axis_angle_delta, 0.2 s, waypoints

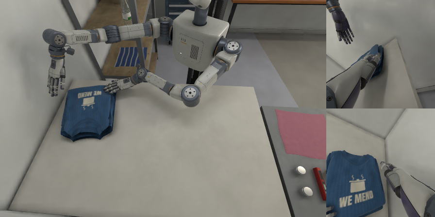R 709 -395 1001, -17 4 -98, 98 10 -17, 30, tips 55 104 74, 27 143 97, 4 154 102, -17 145 97, -40 123 85. L 511 -282 794, 30 -27 -91, -67 62 -41, 30, tips 55 -104 75, 27 -144 96, 4 -154 101, -18 -145 97, -40 -123 85. Base. Camera 891 363 1641, -43 -33 -84, -58 81 -2

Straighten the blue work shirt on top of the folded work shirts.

right position: 0.1 0.0 -0.1; gripper: 2.9; thumb: 0.0 0.0 0.0; index: 0.0 -0.1 0.0; middle: 0.0 0.0 0.1; ring: 0.0 0.0 0.0; little: 0.0 -0.1 -0.1
left position: 0.0 0.3 -0.5; rotation: 0.58 0.80 0.17 1.1; gripper: 2.7; thumb: 0.0 0.0 0.0; index: 0.0 0.3 0.4; middle: 0.0 0.3 0.3; ring: -0.1 0.2 0.2; little: 0.0 0.0 0.0
base: 0.0 0.0 0.0
